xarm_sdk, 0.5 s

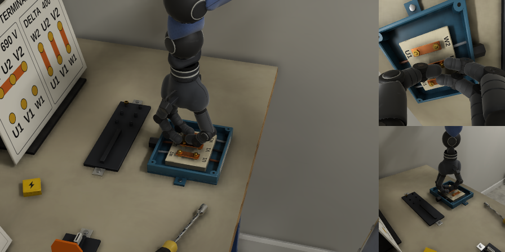R 685 -181 833, 0 -5 -100, 100 7 0, 0, tips 0 -12 160, 15 13 162, -15 1 156. Base. Camera -25 680 1718, 50 -62 -60, -77 -64 2
arm.set_servo_cartesian([685.4, -180.6, 832.9, -179.8, 2.6, 94.1])
arm.set_gripper_position(0)
arm.move_thumb(0.0, -11.6, 160.2)
arm.move_index(15.2, 12.5, 161.9)
arm.move_middle(-15.2, 0.5, 156.4)
base.move(0.0, 0.0, 0.0)

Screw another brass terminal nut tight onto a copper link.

arm.set_servo_cartesian([691.9, -177.4, 837.2, -179.7, 2.5, 142.4])
arm.set_gripper_position(41)
arm.move_thumb(0.0, -16.9, 159.4)
arm.move_index(15.2, 16.0, 160.9)
arm.move_middle(-15.2, 11.1, 158.4)
base.move(-0.1, 0.1, 0.0)
